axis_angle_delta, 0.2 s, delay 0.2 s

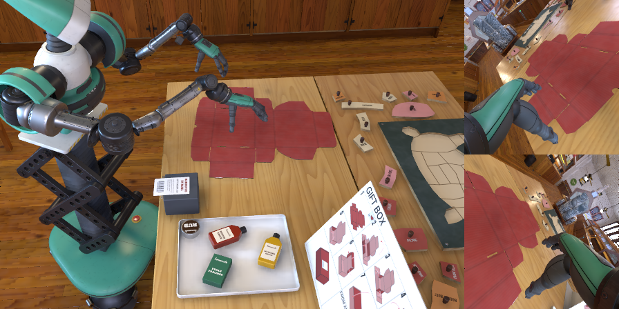R 621 139 967, 28 -12 -95, 72 68 13, 96, tips 15 -12 123, 21 106 124, 4 106 125, -13 107 122, -28 104 102. L 376 442 954, 0 0 -100, -100 0 0, 96, tips 15 12 123, 21 -106 124, 4 -106 125, -13 -107 122, -28 -104 102. Base. Camera 942 -1021 1892, -23 71 -66, 95 30 -1

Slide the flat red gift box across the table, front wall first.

right position: -2.4 -0.3 -1.0; rotation: 0.29 0.64 -0.71 22.6; thumb: 0.0 0.0 0.0; ring: 0.0 0.0 0.0; little: 0.0 0.0 0.0
left position: 0.0 0.0 0.0
